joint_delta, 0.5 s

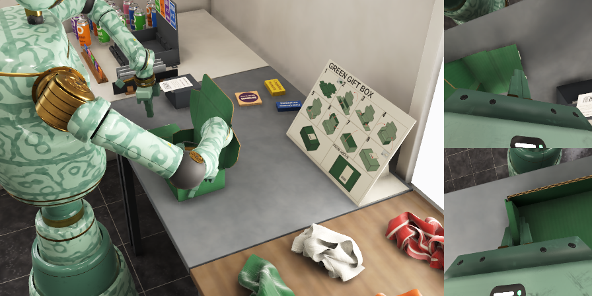R joints 54 27 -79 82 115 -113 90, 358 -139 846, -44 1 -90, 0 100 1, 9. L joints 87 52 -119 116 86 -72 63, 372 247 901, 5 0 -100, 49 87 3, 0. Torso joints 412. Base. Camera -76 -1302 1903, 34 73 -59, 90 -43 -1

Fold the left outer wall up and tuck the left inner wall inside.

R495497500480507499489491 L467498505421522546625500 B500500500
